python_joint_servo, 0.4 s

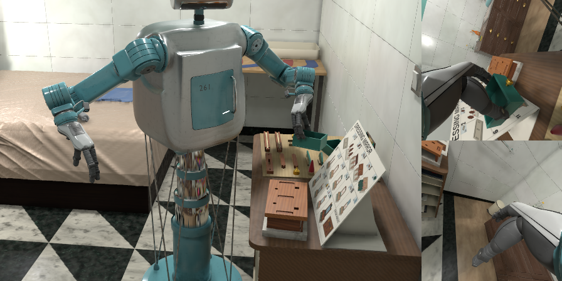R joints -46 31 74 124 79 -81 -23, 189 -540 239, -1 1 -100, 100 -1 -1, 96, tips 15 -12 123, 21 106 124, 4 106 125. L joints -11 54 3 139 63 -60 -40, 349 243 209, 38 4 -92, -33 94 -9, 81, tips 15 2 125, 21 -94 126, 4 -94 125. Torso joints 398. Base. Camera 1348 -1089 832, -70 61 -38, 66 75 1
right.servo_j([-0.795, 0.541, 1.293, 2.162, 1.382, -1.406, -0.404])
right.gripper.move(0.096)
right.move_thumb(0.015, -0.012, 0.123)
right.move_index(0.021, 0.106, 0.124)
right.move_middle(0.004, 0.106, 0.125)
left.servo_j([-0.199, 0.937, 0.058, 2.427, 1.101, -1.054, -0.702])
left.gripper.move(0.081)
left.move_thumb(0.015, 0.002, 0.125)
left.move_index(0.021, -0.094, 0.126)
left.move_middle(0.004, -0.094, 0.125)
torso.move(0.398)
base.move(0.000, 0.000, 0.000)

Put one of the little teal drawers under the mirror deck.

right.servo_j([-0.794, 0.542, 1.293, 2.159, 1.384, -1.406, -0.405])
left.servo_j([-0.079, 0.895, -0.069, 2.428, 1.020, -1.096, -0.635])
left.gripper.move(0.066)
left.move_thumb(0.015, -0.015, 0.126)
left.move_index(0.021, -0.083, 0.127)
left.move_middle(0.004, -0.088, 0.125)
